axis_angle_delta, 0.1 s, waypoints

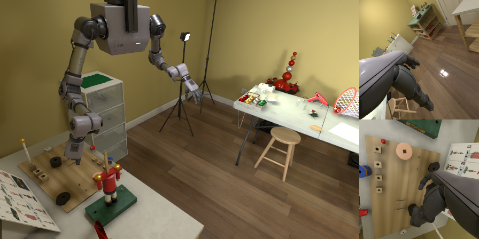R 282 -466 157, -76 7 -65, 55 -46 -70, 30, tips 15 16 108, 24 77 110, 5 43 74, -11 40 67, -27 38 60. L 306 344 240, 10 12 -99, -99 6 -9, 96, tips 15 12 123, 26 -105 124, 5 -106 125, -16 -106 122, -40 -102 103. Base. Camera 1222 -704 898, -60 62 -51, 68 73 7

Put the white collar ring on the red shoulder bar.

right position: -2.8 -0.1 -1.0; rotation: 0.47 0.18 0.86 16.8; gripper: 3.0; thumb: 0.0 0.0 0.0; index: 0.0 0.0 0.0; middle: 0.0 0.0 0.1; ring: 0.0 0.0 -0.1; little: 0.0 0.0 -0.1
left position: 0.0 0.0 0.0
base: 0.0 0.0 0.0
